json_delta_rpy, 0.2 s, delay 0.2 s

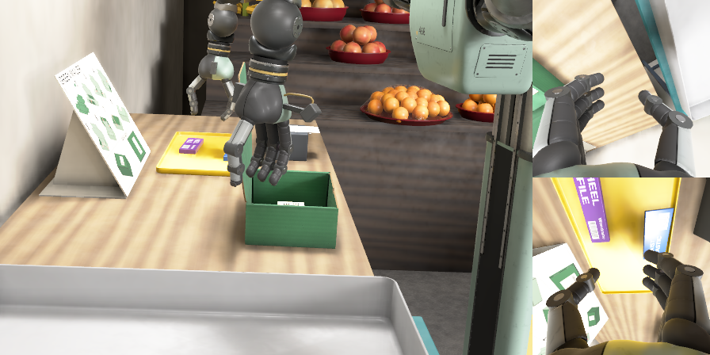R 526 -496 906, 12 6 -99, -95 29 -10, 64, tips 0 -42 145, 23 40 147, 0 40 147, -23 40 147. L 575 382 980, 13 0 -99, 72 69 9, 50, tips 0 35 145, 23 -33 146, 0 -33 147, -23 -33 146. Base. Camera 795 1564 1309, -20 -94 -27, -98 19 4

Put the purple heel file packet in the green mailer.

{"right": {"position": {"x": 9.8, "y": -25.9, "z": -22.2}, "rotation": {"roll": -1.8, "pitch": 5.4, "yaw": -0.5}}, "left": {"position": {"x": -0.2, "y": -0.5, "z": 0.3}}}
